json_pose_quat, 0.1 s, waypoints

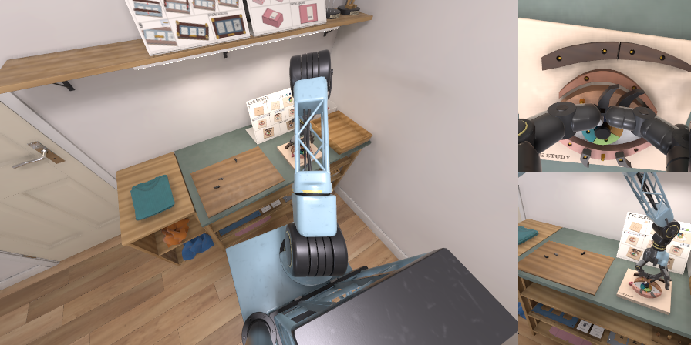R 712 -387 65, 0 1 -100, 18 -98 -1, 5, tips 0 -16 158, 30 105 172, 0 11 160, -30 94 177. Camera 9 177 904, 55 -21 -81, -36 -93 0
{"arm": {"position": [0.712, -0.387, 0.065], "rotation": [0.003, -0.996, -0.090, -0.001], "gripper": 0.005, "thumb": [0.000, -0.016, 0.158], "index": [0.030, 0.105, 0.172], "middle": [0.000, 0.011, 0.160], "ring": [-0.030, 0.094, 0.177]}}

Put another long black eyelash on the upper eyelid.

{"arm": {"position": [0.712, -0.387, 0.063], "rotation": [0.009, -0.996, -0.092, -0.004], "gripper": 0.000, "thumb": [0.000, -0.012, 0.156], "index": [0.030, 0.109, 0.170], "middle": [0.000, 0.005, 0.157]}}
